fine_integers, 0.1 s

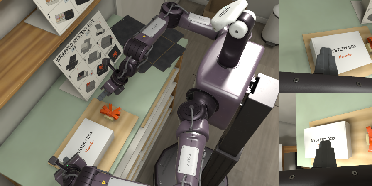R 468 251 1200, 44 46 -77, 9 -88 -47, 0. L 441 534 1145, 65 -35 -68, -28 -94 21, 0. Base. Camera -6 736 2192, 29 -49 -82, -86 -51 0
46779,25086,120038,-25700,381,-6299,0,44116,53401,114508,26120,-2599,10666,0,0,0,0

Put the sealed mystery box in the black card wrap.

48708,24692,115012,-26200,-1131,-8056,39,46337,54958,112812,26538,-1304,9945,0,3,-10,1
